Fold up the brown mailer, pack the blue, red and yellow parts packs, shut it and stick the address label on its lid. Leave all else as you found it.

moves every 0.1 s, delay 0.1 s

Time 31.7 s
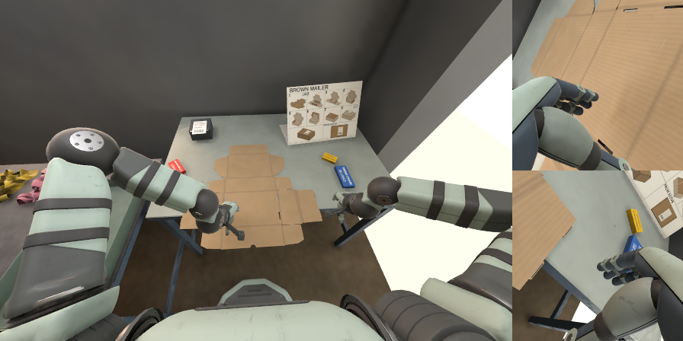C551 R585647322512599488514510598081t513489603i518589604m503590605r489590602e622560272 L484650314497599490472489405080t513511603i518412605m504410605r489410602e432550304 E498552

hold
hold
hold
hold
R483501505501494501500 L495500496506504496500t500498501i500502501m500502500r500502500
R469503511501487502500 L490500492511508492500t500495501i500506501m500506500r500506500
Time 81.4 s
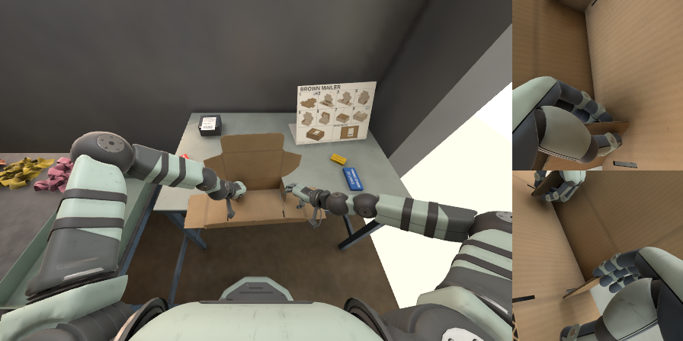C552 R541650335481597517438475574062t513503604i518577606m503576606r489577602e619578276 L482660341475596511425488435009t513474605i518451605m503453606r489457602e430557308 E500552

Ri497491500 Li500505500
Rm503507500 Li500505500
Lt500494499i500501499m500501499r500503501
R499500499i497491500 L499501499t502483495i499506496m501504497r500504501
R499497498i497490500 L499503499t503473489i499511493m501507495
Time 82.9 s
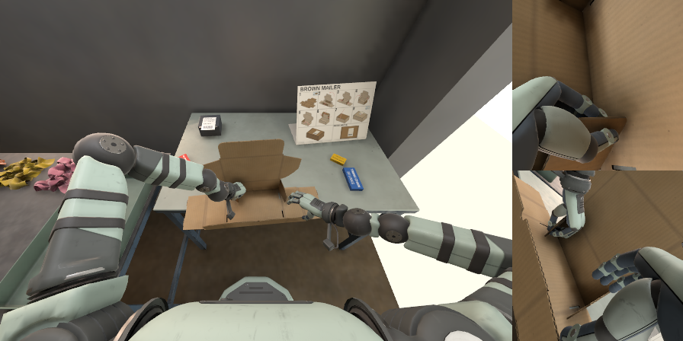C552 R541638316472592526433462564061t513503604i518575606m504577605r489577602e628575256 L482662342475596511426489434000t513469603i516459604m504460604r490462602e430558308 E500552

L498504499
hold
hold
hold
R498515500 L497504498
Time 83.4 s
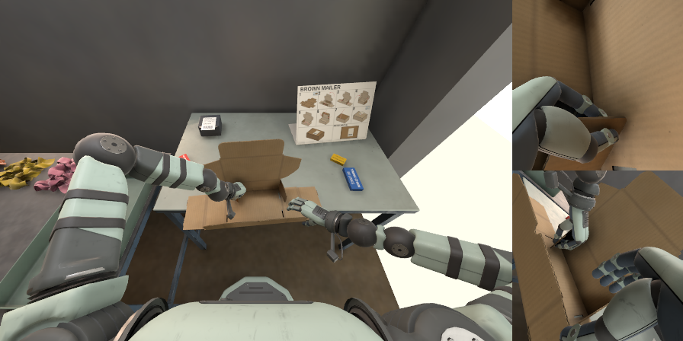C552 R540638313468591528432458560061t513503604i518576606m503576605r489577602e629576253 L482662342476596511426489434000t513469603i516459604m504460604r490462602e430558308 E500552

R497531501500499500500 L497505498
R496538502500498500500 L497506499
R497535504 L497507499
R500520514500499500500 L497507498
R503504525 Lt502474487i500514492m500506497r500502499
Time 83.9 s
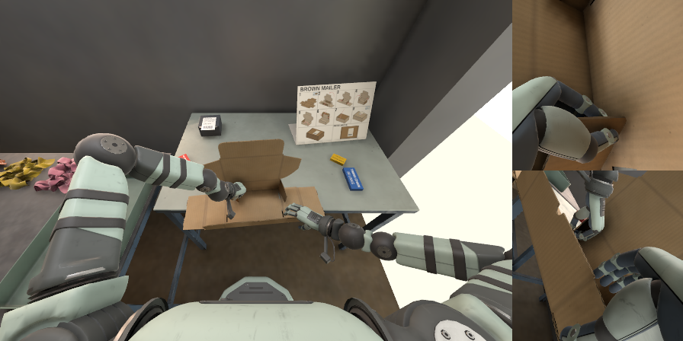C552 R540652314468591527431458559061t513503604i518576606m503576605r489577602e625581262 L482662342476596511426489434000t513469603i516459604m504461604r490463602e430558308 E500552

R500495532e495499513
R493494532 Le496507500
R483494528
R476494524t499501500
R470496517
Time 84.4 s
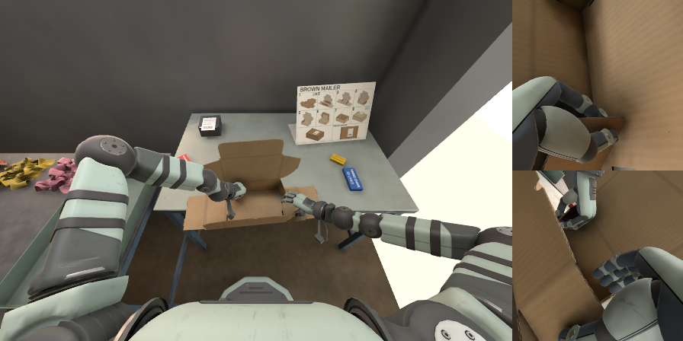C552 R537652329468591527431458558064t513500604i518576606m503576605r489577602e621582272 L482663342475596512426489434000t513469603i517459603m502461604r489462602e429559308 E500552

R467497510t500504501
R466498500
R467500491t501505501
R471502483t502505500
R476502479
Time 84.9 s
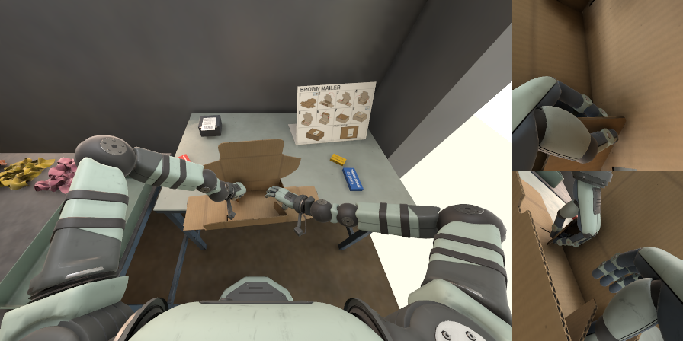C552 R521651332468591527431458558062t511501605i518576606m503576605r489577602e612585284 L482662342476596511426489434000t513469603i517459603m502461604r489462602e430559308 E500552

R485502485
hold
Rt502499500
R500500499
Rt502498500
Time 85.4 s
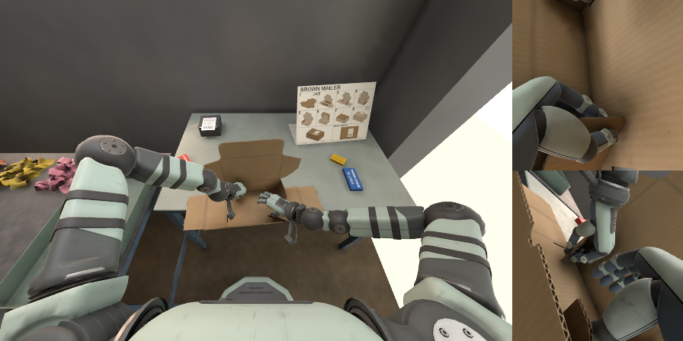C552 R515652327468591527431458558059t512505604i518576606m503576605r489577602e610588286 L482662342476596512426489434000t513469603i517459603m502461604r489462602e430559308 E500552

hold
Rt501498500
Rt500498500
Rt500497500
hold
R499497501 Lt501474487m502505498
R499481505
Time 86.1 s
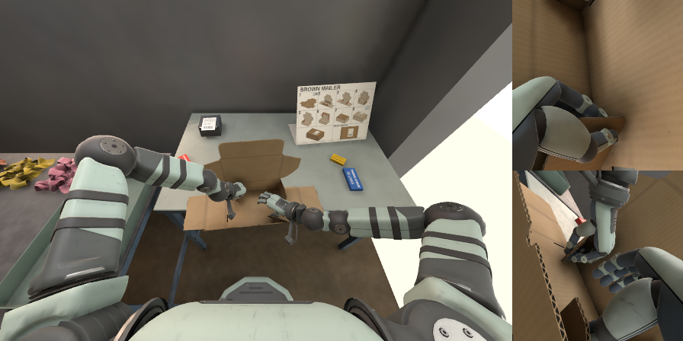C552 R515652327468591527431458558061t513502605i518576606m503576605r489577602e610588286 L482662342476596512426489434000t513469603i517459603m502461604r489462602e430559308 E500552

R499464508501499500500e505480500
R501460499501496501500t500499500e512479492
R505467484502491503500
R508482473503487505500t499500500
R510496468503485506500t500501500
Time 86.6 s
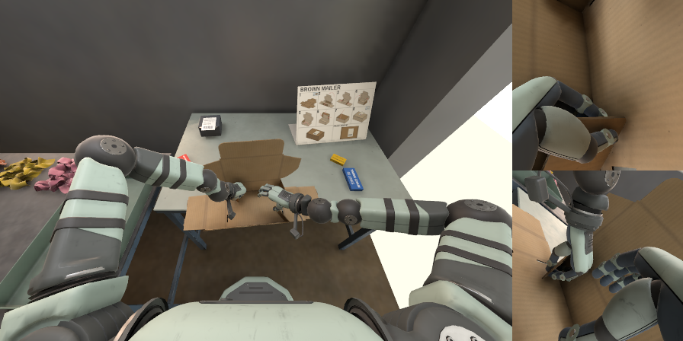C552 R516637326464589527428455553063t513501605i518576606m503576605r489577602e615579282 L482663342476596511426489434000t513469603i517459603m504460604r489462602e430559308 E500552

R510504467503484506500
R509510468503483506500t500501500
R506525477502487504500
R503535490501492501500
R498523505499496498500
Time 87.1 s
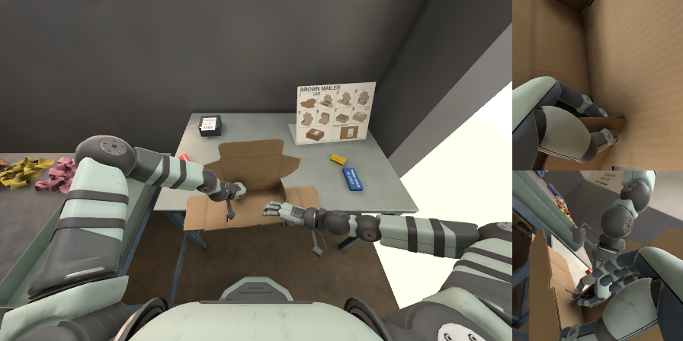C552 R520641310449584519421446529062t513502604i518576606m503576605r489577602e621581272 L482663342475596512426489434000t513469603i517459603m504460604r489462602e430560308 E500552

R496503516498498495500
R495494521498500494500
R495495520498500494500
R497497513
R499499506
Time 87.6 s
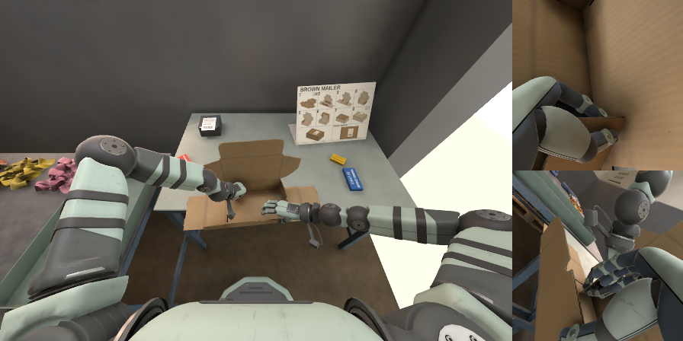C552 R519645316455588515417452528062t513502604i518576606m503576605r489577602e617580279 L482663342476596512426489434000t513469603i517459603m504460604r489462602e430559308 E500552

Rt499501500
hold
hold
R513495488501504500500t499497500i500504500m500504500r500503500e514500479
R527491478502508502500t498492500i500508500m500507500r500507500
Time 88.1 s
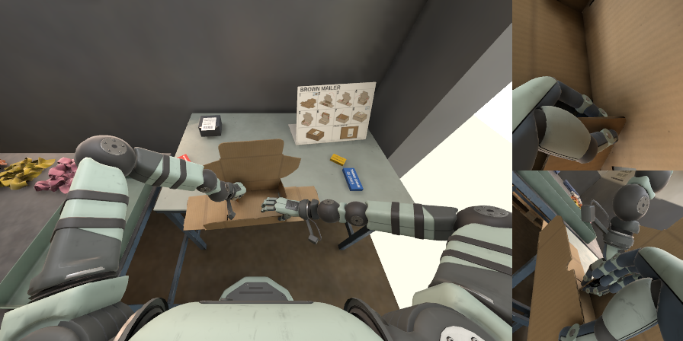C552 R520645317455588515416453528062t513502604i518576606m503576605r489577602e617580280 L482663342476596512426489434000t513469603i517459603m504460604r489462602e430559308 E500552

R533494478502512504500t499490499i500510499m500510500r500508500 Lt504473486i500513493m500507496r501503498
R531499486503516504500t500491498m500510500r501507500
R529503492503517504500t501495499i500505499r500506500
R528503493503517505500
R527504493503517505500r500503500
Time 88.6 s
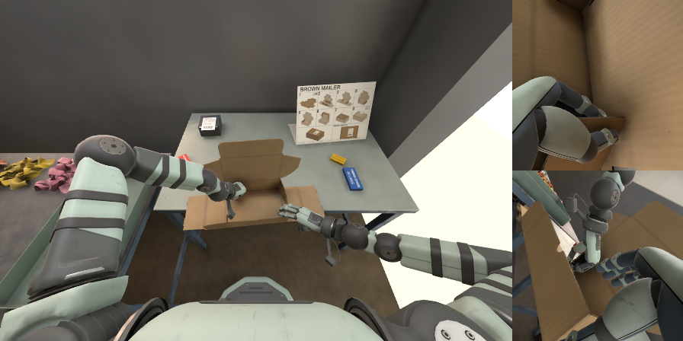C552 R537643310456584531429446546081t512490603i518588604m503589605r489588602e627579258 L482662342476596512426489434000t513469603i516459603m504460604r489463601e429559308 E500552

R525505493503518505500
R523508494503518504500
R521510495503518503500
R518513495503518503500
R515515495502518502500
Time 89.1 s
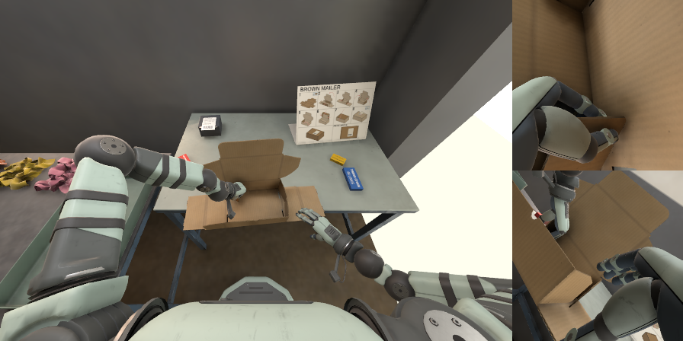C552 R550647307463579549452438562081t513490603i518589604m503590605r489591602e629582249 L482662342476596512426489434000t513469603i516459603m504460604r489463601e429559308 E500552

R512517494502519501500
R511518494502519501500
R509520495502519501500e484541506
R507521497502518501500e483543491
R505524497502518501500e483543477
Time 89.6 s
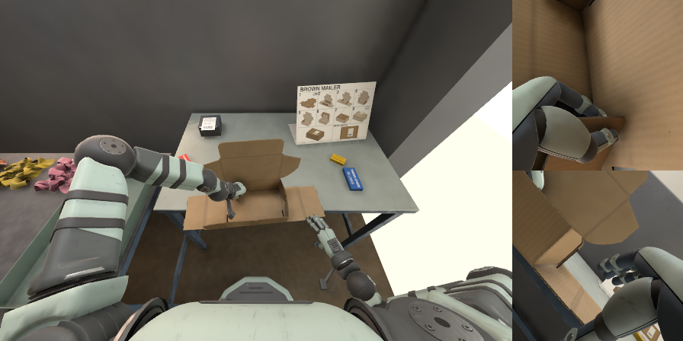C552 R557656304479576562476435572081t513490603i518589604m503590605r490591602e623598255 L482662342476596511426489434000t513469603i516459603m504460604r489463601e429559308 E500552

R503525499502517500500e482540468
R500530501501517500500e475542466
R497538503500518500500e466545468 Lt502474486r501502499
R494545505500519500500e456547471
R492548507500519499500e447544473
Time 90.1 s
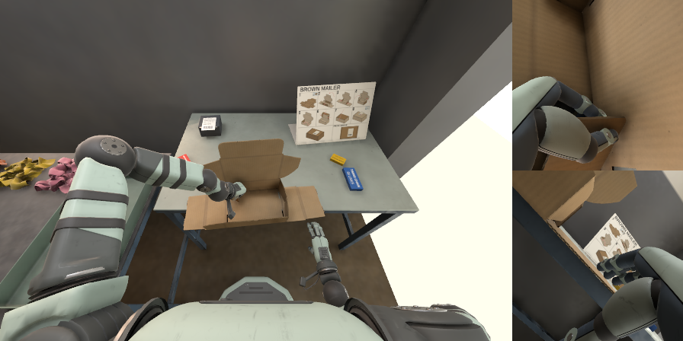C552 R558673305499574567499433574081t513490603i518589604m503590605r490591602e610621241 L482662342476596512426489434000t513469603i516459603m504460604r490462601e430559309 E500552

R493536505499514499500e457530480
R496516501
R499503500
R500500500500500500500
hold
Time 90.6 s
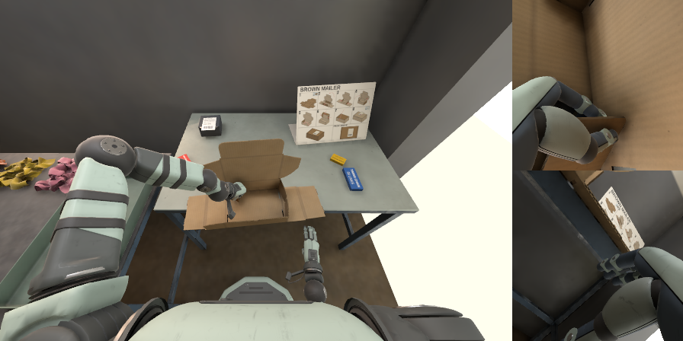C552 R557686307510574566511433574081t513490603i518589604m503590605r490591602e594634232 L482662342476596512426489434000t513469603i516459603m504460604r490462601e430559309 E500552

R499499500
Rt500499499i500502499
Rt500493497i500508496m500504498r500502499
Rt499486493i500514492m500512494r500507496
Rt500482489i500519488m500516490r500513491
Rt498486489i500516489m500516489r500515489
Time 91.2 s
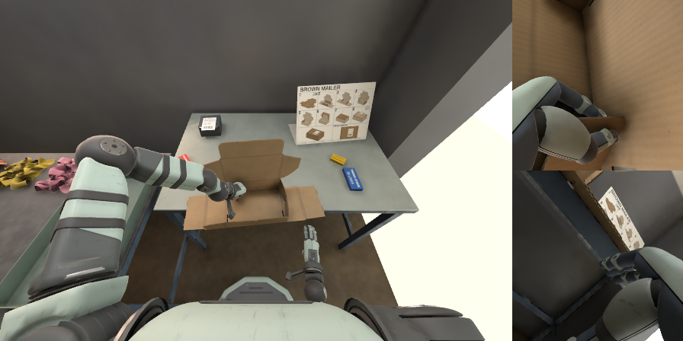C552 R557686307510574566511433574081t512480599i518596601m503597602r489595600e594634233 L482662342476596512426489434000t513469603i516459603m504460604r490462601e430559309 E500552

Rt500492492i500511491m500511491
Rt501496496i500506494r500508494
Rt501498498i500506494r500505496
Ri500504495
Ri500504495
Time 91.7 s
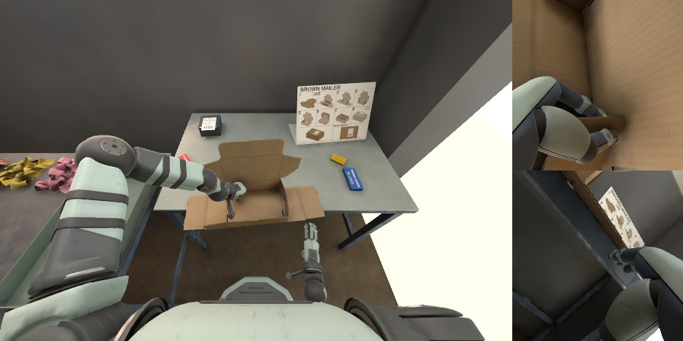C552 R557686307510574566511433574081t513469590i518608593m503611591r489610589e594634233 L482662342476596512426489434000t513469603i516459603m504460604r490462601e430559309 E500552

Ri500504495
Ri500504496
Ri500503496
Ri500502496
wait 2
R497503511i500499500e495503502
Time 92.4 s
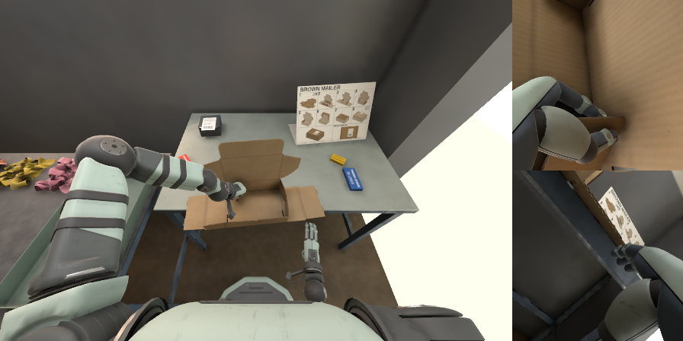C552 R557686307510574566511433574081t513469589i517611589m503611591r489611588e594634233 L482662342476596512426489434000t513469603i516459603m504460604r490462601e430559308 E500552

R496504522e493505507
R498496522500499500500
R502486515500497500500
R506478508500495500500 Lt502474487i500514493r500501499
R509474503500493500500
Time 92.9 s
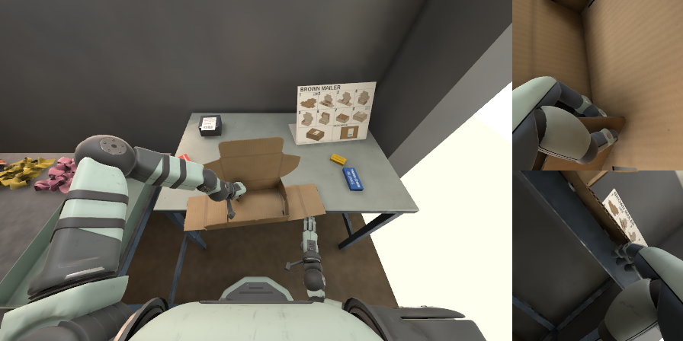C552 R557683315508574566509433574081t513469589i517610590m503610592r489611588e595633236 L482662342476596512426489434000t513469603i516459603m504461604r490462601e430559308 E500552

R510473500498489500500
R510474500496486500500 Lt504473487i499513493r501502499
R510478499493484500500i501502498
R509481499492483499500
R508482499493484499500i501505496 L498508496
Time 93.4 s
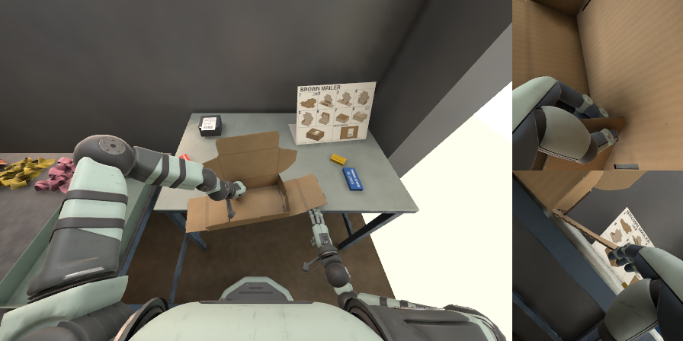C552 R562671315494580560491440579081t513469589i518606593m503610591r489611588e614617240 L482662343476596512426489434000t513469603i517459603m504461604r490462601e430559308 E500552

R506481500494485499500i500506495 L497507496
R505483500494485498500i500502499 L498503498
R504483500494484498500i499500501 L498502497
R503484501494484498500 L498501497
R503484503494485497500i500499501 L498500498
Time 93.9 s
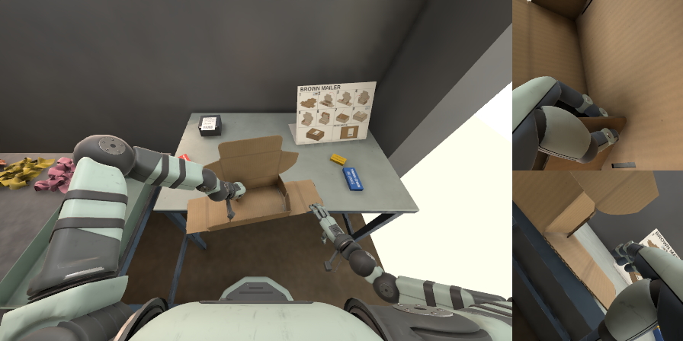C552 R565662315481587546466450580081t513469589i518611589m503611591r489611588e626594243 L482662342475596511426489434000t514469603i517459604m504460604r490462601e429559308 E500552

R503484503495485497500i500499500
R502484503495484497500 L499499498
R502485504495484497500 L499498498
R502485505496484497500 L499498499
R500486506497484498500 L498499499
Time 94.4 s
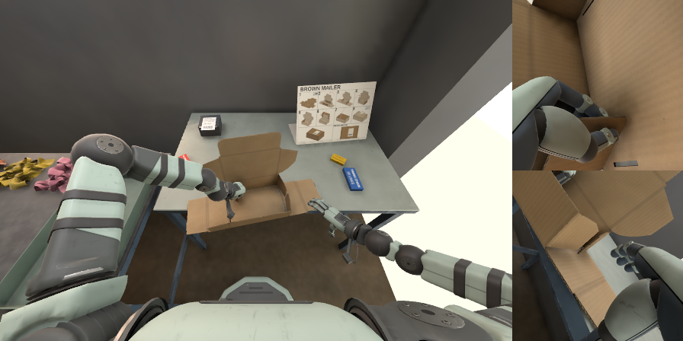C552 R566654316476592531443460572081t513469589i518610590m503611591r489611588e630579243 L482661341475596511426488434000t514469603i517459604m504460604r490461601e429558308 E500552

R498486508499483499500
R498487509500482500500
R497487509500481500500 L499500499t502474487m500508495
R495488511500481500500
R493488513500482499500e494520520
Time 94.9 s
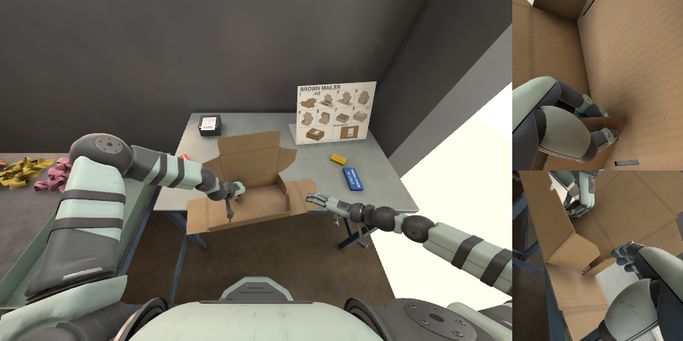C552 R565647321468593521422462550081t513469589i518610590m503611591r489611588e630578246 L482661341475596511426488434000t513469603i517459604m503460604r490461602e429558307 E500552

R491489514500482499500e492521523
R489489513500482500500e490519529
R483488516500482500500e486517537
R477490517500482499500e481516544
R472492518500482499500e475514549
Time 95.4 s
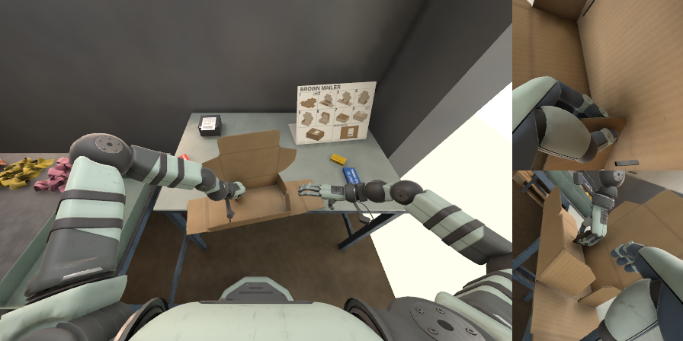C552 R559641329463593509410462522081t513469589i518610590m503611591r489611588e625587259 L481661341475596511426488434000t513469603i517459604m502460604r490461602e429558307 E500552

R472494517500483499500
R482497510500489500500
Lm502509494r500504498
hold
R499499498
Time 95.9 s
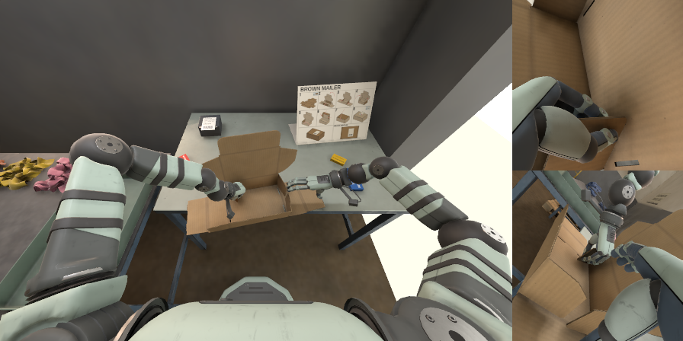C552 R550640334462593502408462504081t513469589i518610590m503611591r489611588e616591276 L482661341475596511426488434000t513469603i517459604m503460604r490461602e429558307 E500552

hold
R499500501t500502502i500498502m500498502r500498502 Lt501477489i499512494m501508495
R501501511500504501500t500505504i500495504m500494504r500494504 L499501499500498500500t501481491i499510495m500507496
R501502522500508502500t500508507i500492507m500491507r500491507 L499502499500496500500t500483493i499508496
R501504527500510503500t500510508i500490508m500490508r500490508 L499502499500495500500t500485495m502506497r501503499
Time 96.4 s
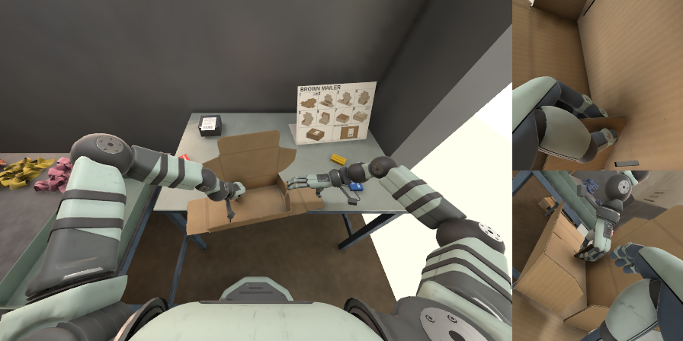C552 R551640338461592503408461508081t513471592i518607592m503607594r489607591e615591277 L482661341475596510427488433000t513469603i516459604m502460604r489462602e429558307 E500552

R501506527501510503500t500508506i500489508m500489508r500489508 L499503499500495500500t500487495i502506497
R501509525501509503500t500506503i500488507m500489507r500489507 L499503499500494500500t500487495i501505498m502505497
R500513522501508503500t500505502i500488506m500488505r500488505 L498504499500494500500t500487495
R498519517501506502500t500505503i500489505m500488503r500489503 L498506499500495500500t500488496
R497525511t500506503i500489502m500489501r500489501 L498508498500497500500i500504498m501504498
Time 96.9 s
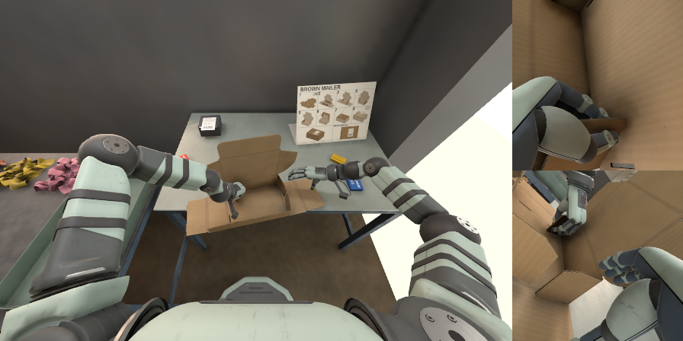C552 R551645351457590511413456521081t512483599i517590604m503590604r489590601e611594281 L482662341474596508433488426000t512470603i517459604m503460604r489462602e431559308 E500552

R496527507500502500500t500507503i500490501m500490500r500490500e485513510 L498511498500498500500t500488496
R495526505t500508503i500495500m500495500r500495500e485513509 L497513498
R497517502t500509502i500496500m500495500r500495500 Li500502500m500502499
Rt500510501
Lt502488496
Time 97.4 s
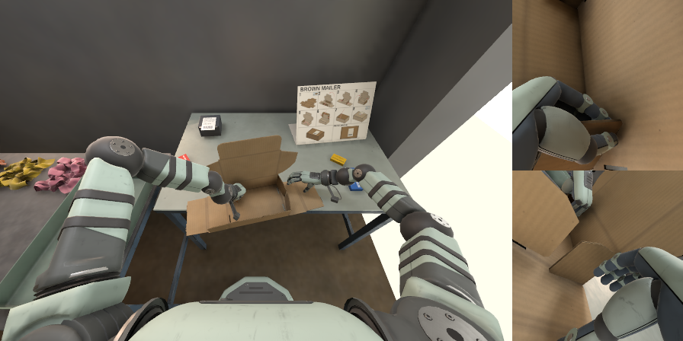C552 R550657355457590512414455523072t513494604i517578605m503578605r490578602e604599285 L482664341474596508435489425000t511471604i518460603m504461603r489462602e432561309 E500552

Rt500506500
R498499500i500498500m500499500
Ri500499500
R494500496 Lt504479492i499506497m500504498r501504498
R487500490500502500500 Lt505471486i499510494m500506497r502505498
R482500485500504499500
